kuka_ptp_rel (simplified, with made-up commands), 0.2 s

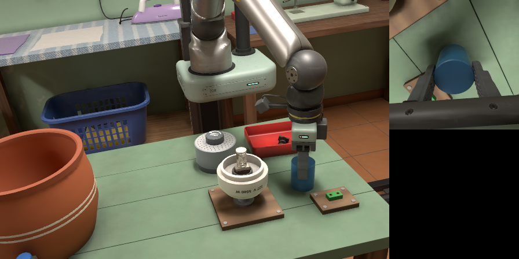R joints 8 51 21 79 -21 53 -46, 654 59 52, 0 0 -100, -90 43 0, 50. Torso joints 442. Camera 1325 -263 551, -87 12 -47, 19 98 -10

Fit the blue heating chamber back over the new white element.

PTP_REL {A1 0.00, A2 -0.09, A3 -0.04, A4 0.15, A5 -0.06, A6 -0.22, A7 0.06}
GRIP(31.6)
